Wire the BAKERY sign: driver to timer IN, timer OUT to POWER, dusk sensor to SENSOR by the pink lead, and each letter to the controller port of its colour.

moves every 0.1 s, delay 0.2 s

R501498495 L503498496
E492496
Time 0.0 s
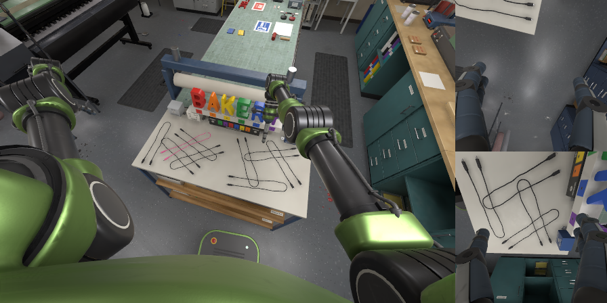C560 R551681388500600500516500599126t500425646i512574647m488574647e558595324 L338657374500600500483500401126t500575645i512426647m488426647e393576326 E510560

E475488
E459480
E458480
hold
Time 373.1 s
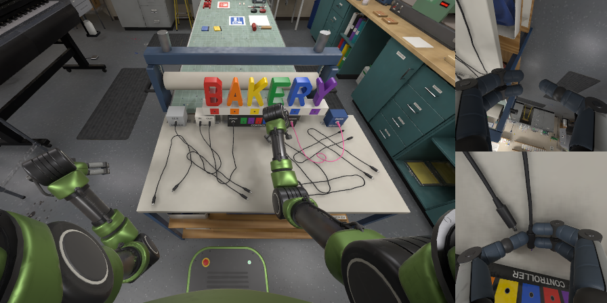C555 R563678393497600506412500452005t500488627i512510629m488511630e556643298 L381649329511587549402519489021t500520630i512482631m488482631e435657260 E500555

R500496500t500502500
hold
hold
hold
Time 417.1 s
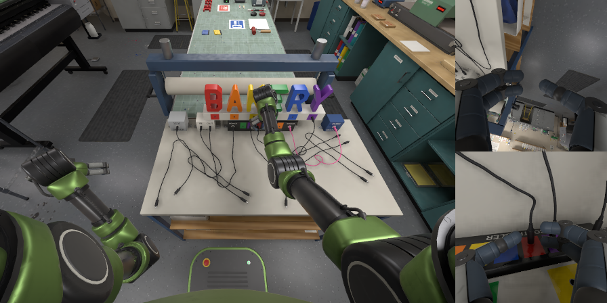C555 R544674406477597506403478488027t500477629i512522630m488521630e551626316 L381649329511587549402519489021t500520630i512482631m488482631e435657259 E500555

hold
hold
hold
hold
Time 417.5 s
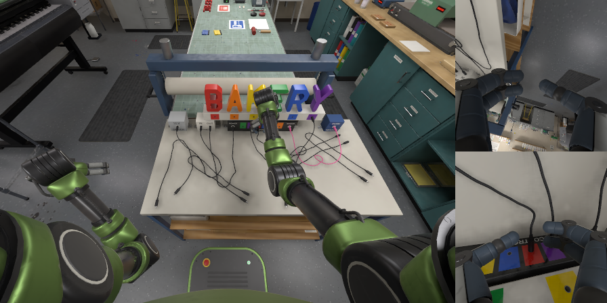C555 R545674402477597506403478488032t500475629i512524630m488524630e551631312 L381649329511587549402519489021t500520630i512482631m488482631e435657259 E500555

hold
R501494499e499494502 L501494499e500495501
R501487499e499486501 L501487499e500488501
R501477499e499478502 L501477499e499479502
R501469499e499472502 L501469499e497473503
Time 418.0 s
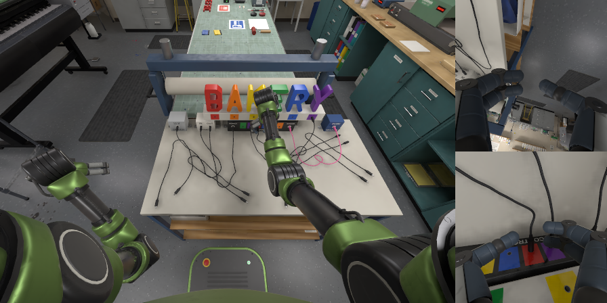C555 R545674402477597505403478488032t500475629i512524630m488524630e551631312 L381649329511587549402519489021t500520630i512482631m488482631e435658259 E500555

R500466499e499469502 L501465499e497471504
R500466499e499469502 L500466499e497470503
R500469499e499469502 L500469499e499471502
R501470499e500470501 L500470499e499471501
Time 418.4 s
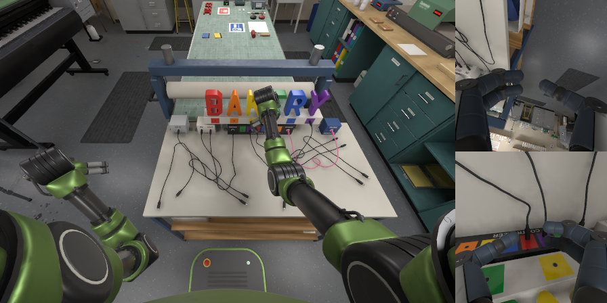C555 R545672402477597506403478488032t500475629i512524630m488524630e551632312 L381647329511587549402519489021t500520630i512482631m488482631e434658260 E500555

R501471499e500470501 L501471499e500471500
R501474499e500470501 L501474499e502472498
R501481499e500474500 L501481499e504476496
hold
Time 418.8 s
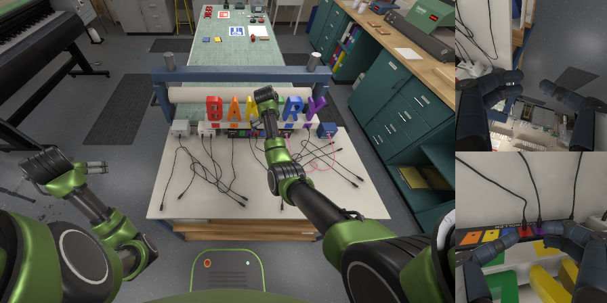C555 R545672402477597506403478488032t500475629i512524630m488524630e551632312 L381647329511587549402519489021t500520630i512482631m488482631e434658260 E500555

hold
hold
hold
R502500493500507501500
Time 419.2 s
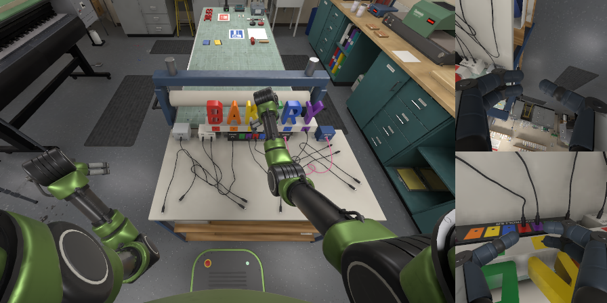C555 R545674402477597506403478488032t500475629i512524630m488524630e551631312 L381649329511587549402519489021t500520630i512482631m488482631e435657259 E500555

R504501486500516503500
R506503476500527505500
R508505468502535507500
R509507461509537509500
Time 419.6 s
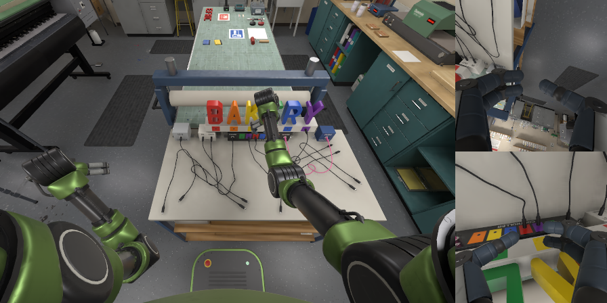C555 R545674400476597508403476497032t500475629i512524630m488524630e551632311 L381649329511587549402519489021t500520630i512482631m488482631e435657259 E500555

R510509456517537510500
R511509454521536511500
R511509454520537513500
R510508456517538516500
